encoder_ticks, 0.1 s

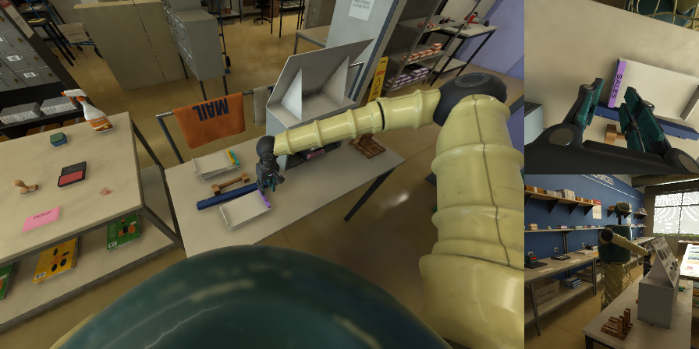R joints 102 22 62 117 -90 -63 -120, 572 53 114, -1 1 -100, -53 85 2, 38. Torso joints 763. Base. Head 8 51. Camera 125 11 765, 62 8 -78, 14 -99 0
3205,2296,2755,3380,1021,1327,686,38,763,0,0,2048,2136,2633

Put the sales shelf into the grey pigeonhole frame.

3199,2278,2744,3381,1002,1334,676,38,763,0,0,2048,2138,2633
